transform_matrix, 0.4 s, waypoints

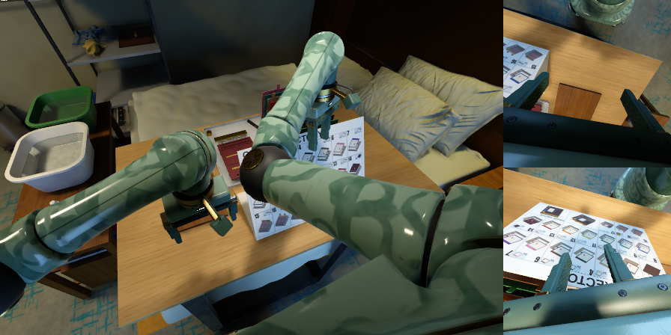R 435 -385 1075, -22 -6 -97, -39 92 3, 51. L 346 -40 1040, 0 0 -100, 0 100 0, 110. Base. Head -25 50. Camera 102 -33 1493, 59 -27 -76, -42 -91 0
right matrix: -0.892 -0.394 -0.223 0.435 -0.390 0.919 -0.064 -0.385 0.230 0.030 -0.973 1.075; gripper: 0.051
left matrix: -1.000 0.000 0.000 0.346 0.000 1.000 0.000 -0.040 0.000 0.000 -1.000 1.040; gripper: 0.110
base: 0.000 0.000 0.000
head: -0.437 0.864

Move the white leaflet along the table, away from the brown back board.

right matrix: -0.599 -0.701 -0.387 0.454 -0.684 0.699 -0.209 -0.384 0.417 0.139 -0.898 1.084
